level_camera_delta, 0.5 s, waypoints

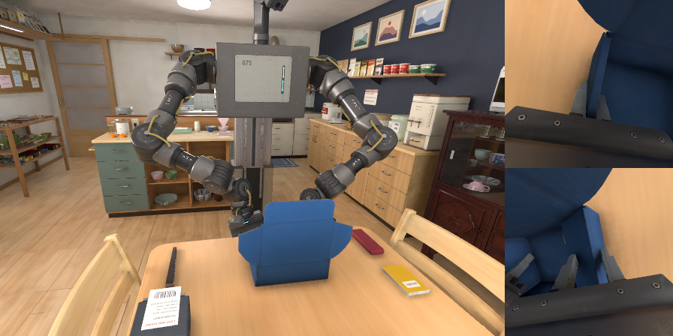R 22 510 692, 32 92 -24, -94 29 -16, 41. L 236 558 716, 9 88 -47, -99 0 -17, 9. Base. Camera 1290, 1 31 95, 100 -2 0

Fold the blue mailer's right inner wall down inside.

R502520492481502521495 L498503498497499500491 B500500500
